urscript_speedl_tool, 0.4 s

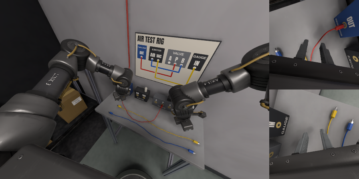R 303 529 259, 41 91 3, 6 0 -100, 34. L -111 528 486, -20 89 40, 88 -1 47, 34. Base. Camera 592, 0 67 75, 100 0 0

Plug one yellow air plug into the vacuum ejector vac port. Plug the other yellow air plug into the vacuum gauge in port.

speedl(in_tool([0.079, 0.126, 0.083, -0.42, 0.00, 0.96]), a=5) # right
rq_move(176) # right
speedl(in_tool([-0.067, -0.050, 0.019, 0.44, -0.02, -0.90]), a=5) # left
rq_move(177) # left
set_base([0.000, 0.000, 0.000])
